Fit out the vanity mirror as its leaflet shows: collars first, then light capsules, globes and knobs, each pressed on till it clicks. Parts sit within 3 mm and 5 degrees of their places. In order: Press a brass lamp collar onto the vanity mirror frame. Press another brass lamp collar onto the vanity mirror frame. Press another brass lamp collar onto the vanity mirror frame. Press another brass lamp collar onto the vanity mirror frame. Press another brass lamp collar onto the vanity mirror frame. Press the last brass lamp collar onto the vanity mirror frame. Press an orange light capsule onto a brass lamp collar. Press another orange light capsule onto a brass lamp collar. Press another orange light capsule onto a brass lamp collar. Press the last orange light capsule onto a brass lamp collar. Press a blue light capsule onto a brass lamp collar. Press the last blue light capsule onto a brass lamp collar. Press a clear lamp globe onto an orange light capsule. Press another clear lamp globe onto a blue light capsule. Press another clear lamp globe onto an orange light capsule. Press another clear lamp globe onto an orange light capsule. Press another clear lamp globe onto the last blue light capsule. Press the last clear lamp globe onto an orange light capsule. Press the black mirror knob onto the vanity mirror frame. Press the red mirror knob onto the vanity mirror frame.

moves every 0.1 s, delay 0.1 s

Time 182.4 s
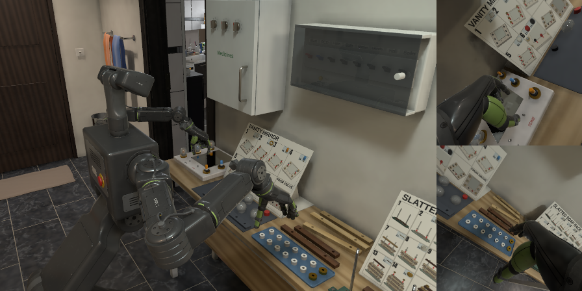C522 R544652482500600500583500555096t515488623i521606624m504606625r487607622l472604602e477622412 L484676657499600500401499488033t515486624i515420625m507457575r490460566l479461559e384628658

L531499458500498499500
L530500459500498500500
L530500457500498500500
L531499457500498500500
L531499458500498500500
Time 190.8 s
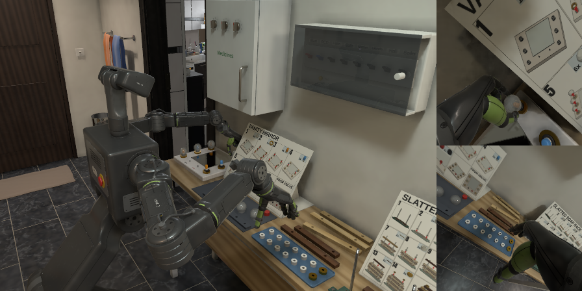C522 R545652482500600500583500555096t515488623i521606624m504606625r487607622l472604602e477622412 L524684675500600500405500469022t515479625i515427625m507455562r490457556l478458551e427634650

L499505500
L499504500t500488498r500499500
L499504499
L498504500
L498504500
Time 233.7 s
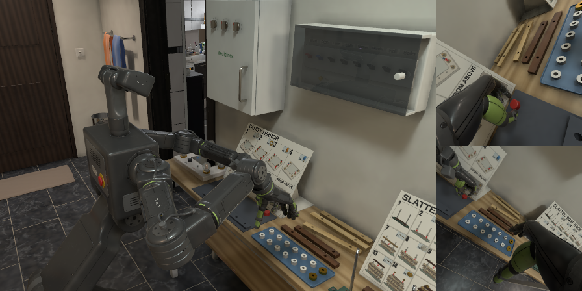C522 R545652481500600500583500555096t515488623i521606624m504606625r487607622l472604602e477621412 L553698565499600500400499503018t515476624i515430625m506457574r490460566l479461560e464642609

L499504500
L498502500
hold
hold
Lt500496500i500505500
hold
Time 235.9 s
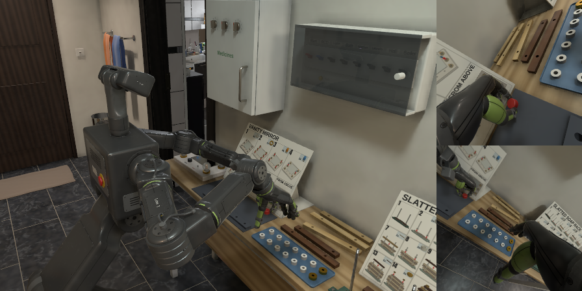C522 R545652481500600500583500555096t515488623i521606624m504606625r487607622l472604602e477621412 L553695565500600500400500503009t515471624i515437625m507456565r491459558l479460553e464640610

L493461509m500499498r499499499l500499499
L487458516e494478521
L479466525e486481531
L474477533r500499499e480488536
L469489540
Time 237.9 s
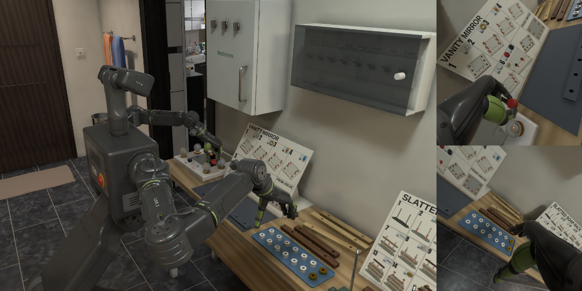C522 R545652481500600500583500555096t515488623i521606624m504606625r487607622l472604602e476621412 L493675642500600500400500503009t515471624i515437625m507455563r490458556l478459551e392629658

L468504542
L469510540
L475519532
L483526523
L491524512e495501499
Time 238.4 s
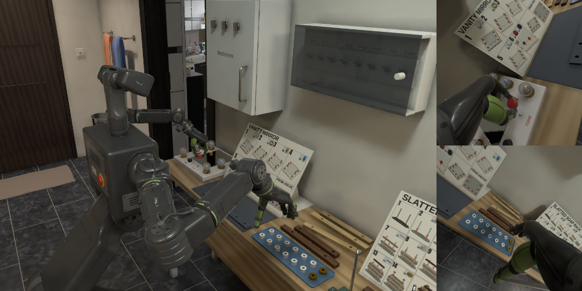C522 R544652482500600500583500555096t515488623i521606624m504606625r487607622l472604602e476621412 L478681662500600500400500503009t515471624i515437625m507455563r490458556l478459551e378630657

L496518505
L499509501
hold
L500499500
hold
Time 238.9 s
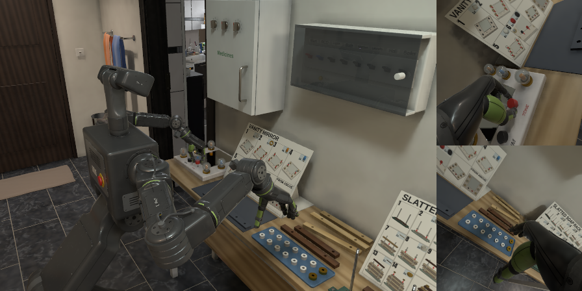C522 R544652482500600500583500555096t515488623i521606624m504606625r487607622l472604602e476621412 L476688664500600500400500503009t515471624i515437625m507455563r490458556l478459551e378631657

hold
hold
hold
L501500500
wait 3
L499502500
L499505500500500501500
L499505500
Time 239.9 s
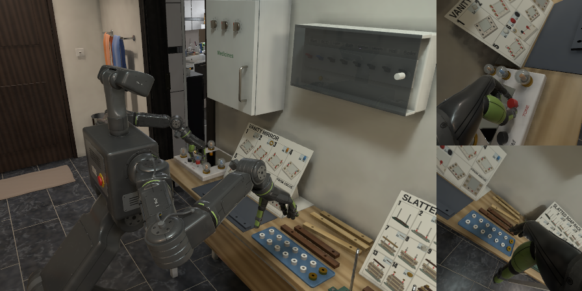C522 R544652482500600500583500555096t515488623i521606624m504606625r487607622l472604602e476621412 L476689664500600500400500503009t515471624i515437625m507455563r490458556l478459551e378631657

L500503499
L500503499
L499503500
L499503500
hold
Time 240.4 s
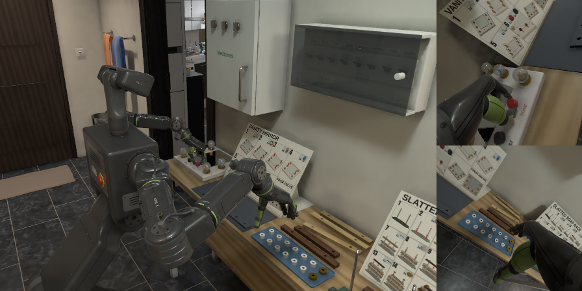C522 R545652482500600500583500555096t515488623i521606624m504606625r487607622l472604602e476621412 L476691664499600500400499503009t515471624i515437625m507455563r490458556l478459551e379632657

L500500500
hold
hold
L500503500
L500506500
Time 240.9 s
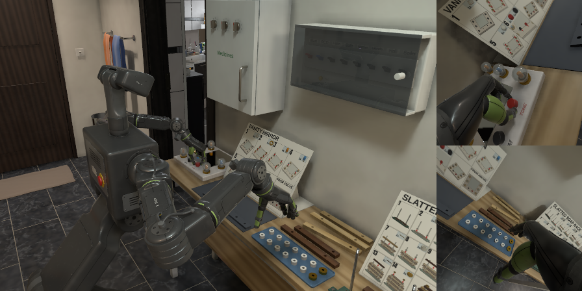C522 R544652482500600500583500555096t515488623i521606624m504606625r487607622l472604602e476621412 L476692664499600500400499503009t515470624i515437625m507455563r490458556l478459551e379632657

L500505500
L499503500
hold
hold
L500499500
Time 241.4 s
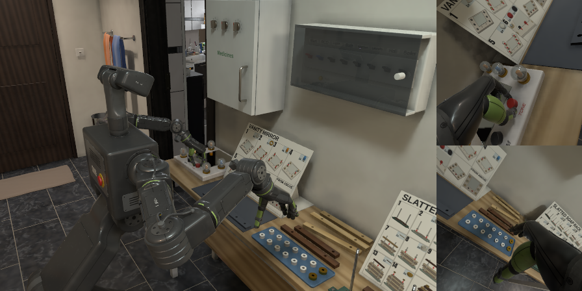C522 R544652481500600500583500555096t515488623i521606624m504606625r487607622l472604602e476621412 L476693664499600500400499503009t515470624i515437625m507455563r490458556l478459551e379632657

L500496500t502490498
L500496500
L499497500
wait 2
L499499500t501492498i501508498
L499500500t500497499i500503499
Lt500501500i500499500
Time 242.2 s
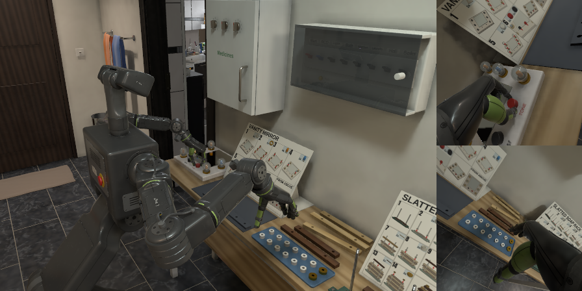C522 R545652482500600500583500555096t515488623i521606624m504606625r487607622l472604602e476621412 L476693664499600500400499503010t515471624i515435625m507455563r490458556l478459551e379632657

L500500500t500503500i500497500
Lt500504500i500497500
hold
L500499500m500501503r500501502l500501502
L499494500m500501507r500501504l501503503
L499488500500500499500t500501500m500502507r500501503l500502505
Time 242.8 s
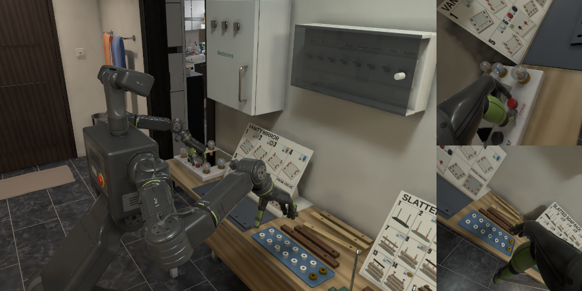C522 R545652482500600500583500555096t515488623i521606624m504606625r487607622l472604602e476621412 L476692664499600500400499503015t515474624i515432625m507456566r490459558l478460553e379632657

L500479500m500500505r500501506
L500471500500499499500t500506500i500494500m499499504l500500502
L499463500500494500500t500516500i500484500m499499503r500501504l501500502
L499459500500489500500m500500502r500500502
L498458501500485500500t500510500m500500502r500500502l501500502
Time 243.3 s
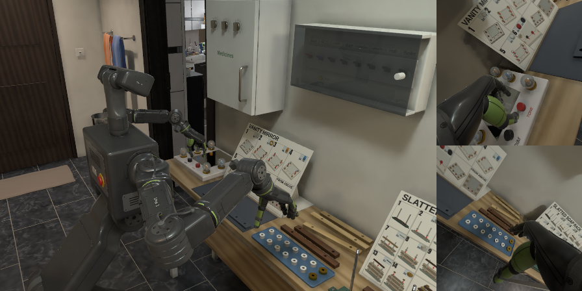C522 R544652482500600500583500555096t515488623i521606624m504606625r487607622l472604602e476621412 L476676664500600500400500495035t515487624i515418626m506456573r490460565l479461558e376628657

L496458502500484500500l500500502
L493458503500483501500
L490460504500483501500
L485466505500483500500
L479475507500483500500
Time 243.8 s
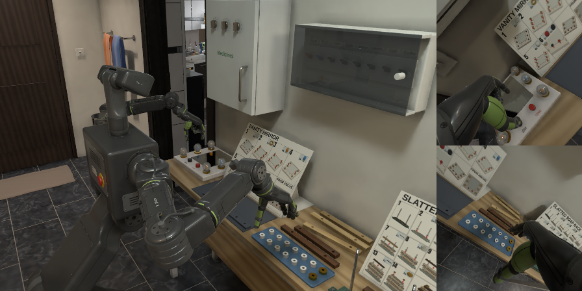C522 R545652481500600500583500555096t515488623i521606624m504606625r487607622l472604602e476621412 L471655665500600500407500464040t515491624i515416625m506456574r490460566l479461560e374623656

L471485510500483500500
L467494512500484501500
L468501512500484501500
L474504510500486500500
L483506507500492500500
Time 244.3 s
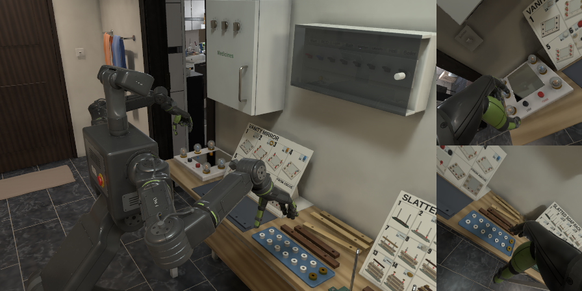C522 R544652482500600500583500555096t515488623i521606624m504606625r487607622l472604602e476621412 L455652671500600500422500437040t515491624i515416625m506456574r490460566l479461560e361621652

L491507503
hold
hold
hold
L500500501
hold
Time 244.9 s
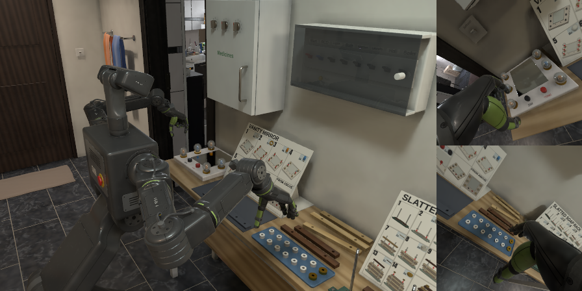C522 R544652481500600500583500555096t515488623i521606624m504606625r487607622l472604602e476621412 L453654672500600500423500436040t515491624i515416625m506456574r490460566l479461560e359621651

L500500500
hold
hold
hold
hold
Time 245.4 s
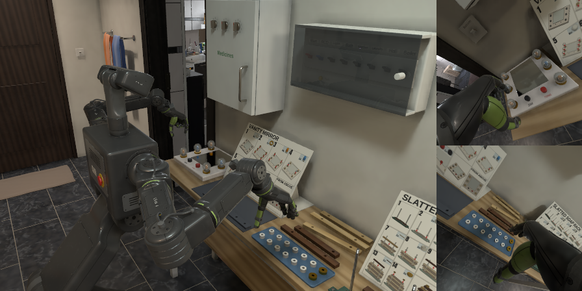C522 R544652481500600500583500555096t515488623i521606624m504606625r487607622l472604602e476621412 L453654672500600500423500436040t515491624i515416625m506456574r490460566l479461560e359621651

hold
hold
hold
hold
hold
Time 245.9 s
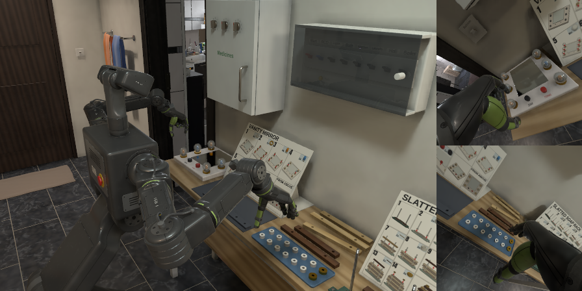C522 R544652481500600500583500555096t515488623i521606624m504606625r487607622l472604602e476621412 L453654672500600500423500436040t515491624i515416625m506456574r490460566l479461560e359621651

done
